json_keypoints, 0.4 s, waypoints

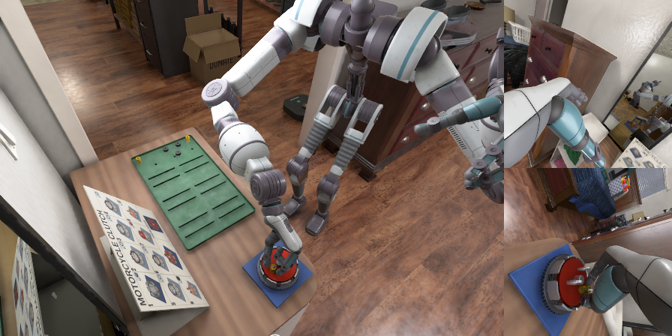R 786 211 78, 56 4 -83, -7 100 0, 11, tips 21 37 153, 23 80 155, 9 56 82. L 598 407 557, 67 -50 -54, -64 -76 -9, 119, tips 21 13 152, 30 -130 154, 6 -130 154. Base. Camera 1135 363 899, -54 -41 -73, -64 76 5
{"right": {"points": [719.7, 206.1, 177.3, 787.4, 195.2, 77.6, 785.3, 225.9, 77.6], "thumb": [21.3, 36.9, 153.1], "index": [23.1, 80.0, 155.0], "middle": [8.9, 56.0, 81.8]}, "left": {"points": [517.0, 467.7, 622.5, 553.4, 354.4, 551.2, 642.4, 460.6, 563.6], "thumb": [21.4, 13.5, 151.9], "index": [29.9, -129.6, 153.6], "middle": [5.8, -130.1, 154.5]}, "base": [0.0, 0.0, 0.000]}

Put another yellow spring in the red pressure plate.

{"right": {"points": [719.6, 205.2, 190.0, 787.3, 193.8, 90.3, 785.2, 225.5, 90.3], "thumb": [21.4, 36.2, 153.1], "index": [22.9, 80.1, 155.0], "middle": [8.9, 54.5, 89.8]}}
